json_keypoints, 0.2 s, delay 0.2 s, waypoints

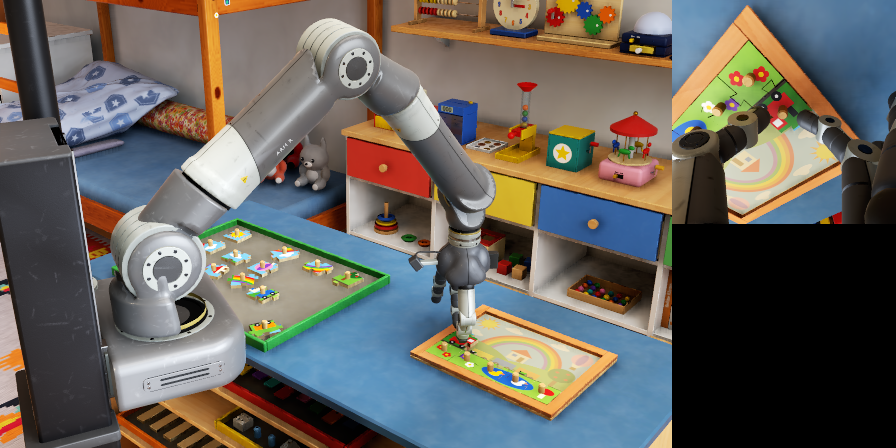R 635 86 48, 0 0 -100, 37 93 0, 28, tips 0 -27 176, 30 109 169, 0 24 178, -30 110 168. Base. Camera -130 -1078 845, 37 84 -39, 91 -40 -2
{"arm": {"points": [634.0, 86.1, 168.3, 625.7, 64.1, 48.3, 643.4, 108.3, 48.4], "thumb": [0.0, -26.8, 175.7], "index": [30.3, 109.3, 169.1], "middle": [0.0, 24.1, 178.3], "ring": [-30.3, 110.2, 168.5]}, "base": [0.0, 0.0, 0.000]}

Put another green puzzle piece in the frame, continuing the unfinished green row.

{"arm": {"points": [622.6, 103.4, 195.3, 613.6, 80.1, 75.4, 631.7, 125.9, 75.3], "thumb": [0.0, -27.8, 175.7], "index": [30.3, 121.3, 160.1], "middle": [0.0, 25.3, 178.3], "ring": [-30.3, 122.2, 159.5]}}
